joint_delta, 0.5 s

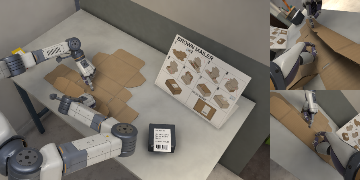R joints 68 22 -102 110 22 -76 91, 476 13 46, 6 1 -100, 98 19 7, 0, tips 32 78 94, 29 116 119, 6 40 64, -10 38 59, -22 38 54. L joints 57 18 -51 38 89 -81 -94, 626 160 9, 1 -1 -100, 16 99 -1, 0, tips 32 -79 95, 28 -112 121, 5 -40 64, -10 -38 59, -22 -37 55. Torso joints 728. Base. Camera -1 -675 1219, 48 38 -79, 63 -78 0

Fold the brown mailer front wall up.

R500492508443554540464500t501500500i499493503m500500500r500500500l500500501 L493502494498491502500500t500500500i498534506m500500500r500500500l500500500 T498 B500500500
